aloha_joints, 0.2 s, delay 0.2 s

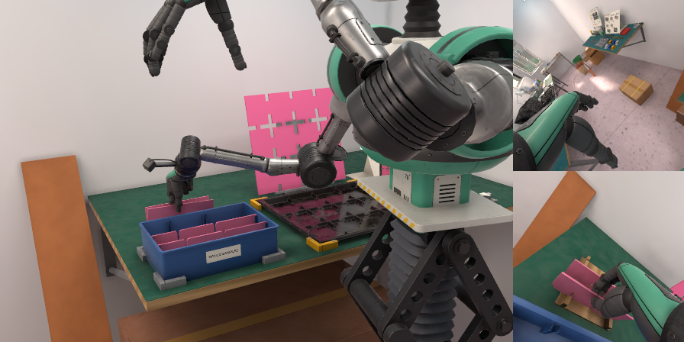R joints 12 24 2 93 -17 -93 69, 459 -474 94, 1 -10 -100, 23 -97 10, 0, tips 15 38 124, 23 51 125, 6 52 125, -10 40 61, -21 40 55. L joints 93 44 -46 111 72 -114 53, 428 170 534, 0 1 -100, -100 0 0, 96, tips 15 12 123, 21 -106 124, 4 -106 125, -13 -107 122, -28 -104 102. Torso joints 399. Base. Camera 486 895 592, -18 -94 -29, -98 19 -3
[1.625, 0.773, -0.804, 1.932, 1.254, -1.997, 0.921, 1.00, 0.015, 0.012, 0.123, 0.021, -0.106, 0.124, 0.004, -0.106, 0.125, -0.013, -0.107, 0.122, -0.028, -0.104, 0.102, 0.213, 0.420, 0.036, 1.620, -0.303, -1.616, 1.210, 0.00, 0.015, 0.038, 0.124, 0.023, 0.051, 0.125, 0.006, 0.052, 0.125, -0.010, 0.040, 0.061, -0.021, 0.040, 0.055, 0.399, 0.000, 0.000, 0.000]

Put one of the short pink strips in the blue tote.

[1.625, 0.773, -0.803, 1.933, 1.254, -1.997, 0.922, 1.00, 0.015, 0.012, 0.123, 0.021, -0.106, 0.124, 0.004, -0.106, 0.125, -0.013, -0.107, 0.122, -0.028, -0.104, 0.102, 0.270, 0.455, 0.065, 1.766, -0.264, -1.766, 1.077, 0.00, 0.016, 0.050, 0.119, 0.022, 0.046, 0.122, 0.005, 0.045, 0.121, -0.010, 0.041, 0.057, -0.021, 0.040, 0.052, 0.399, 0.000, 0.000, 0.000]
